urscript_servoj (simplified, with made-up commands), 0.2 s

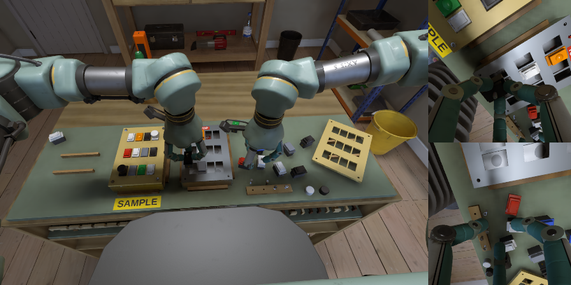R joints 100 36 -109 123 -116 88 -79, 402 -141 112, 0 0 -100, 76 -65 0, 38, tips 0 -27 147, 23 14 147, -23 13 146. L joints 88 22 -90 116 -130 110 58, 416 42 131, 5 0 -100, 100 -2 5, 18, tips 0 15 145, 17 -9 146, -15 -9 145. Torso joints 329. Base. Head -4 52. Camera 101 -7 581, 61 -4 -79, -7 -100 0
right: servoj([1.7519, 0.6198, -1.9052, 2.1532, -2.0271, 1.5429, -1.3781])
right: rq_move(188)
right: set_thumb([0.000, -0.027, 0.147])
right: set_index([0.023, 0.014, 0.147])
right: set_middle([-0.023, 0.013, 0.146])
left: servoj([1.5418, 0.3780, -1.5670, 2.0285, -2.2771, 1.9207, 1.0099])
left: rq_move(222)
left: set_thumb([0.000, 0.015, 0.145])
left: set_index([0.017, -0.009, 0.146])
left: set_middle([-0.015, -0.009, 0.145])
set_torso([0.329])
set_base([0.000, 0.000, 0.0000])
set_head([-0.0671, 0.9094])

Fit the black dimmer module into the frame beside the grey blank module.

right: servoj([1.7565, 0.7531, -1.9170, 2.1902, -2.0502, 1.5661, -1.2624])
right: set_thumb([0.000, -0.026, 0.147])
right: set_index([0.023, 0.013, 0.147])
right: set_middle([-0.022, 0.014, 0.146])
left: servoj([1.4917, 0.3495, -1.5981, 2.0024, -2.3301, 1.8888, 1.0433])
left: rq_move(249)
left: set_thumb([0.000, 0.010, 0.143])
left: set_index([0.006, -0.005, 0.141])
left: set_middle([-0.004, -0.005, 0.140])
set_base([0.000, 0.000, -0.0003])
